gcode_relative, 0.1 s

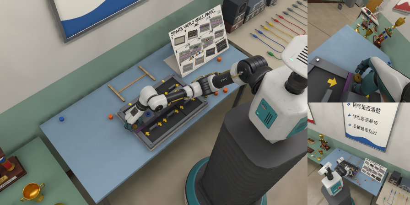R 480 -392 54, -1 -1 -100, 99 12 -1, 30, tips 15 24 124, 24 69 125, 6 69 125, -10 40 65, -21 38 58. Base. Camera 711 329 1367, -24 -51 -82, -90 44 -1

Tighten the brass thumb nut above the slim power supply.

G91 G1 X0.0 Y0.0 Z0.0 A-0.2 B0.0 C9.8 S30.6
M100 (little) -0.3 1.0 1.0
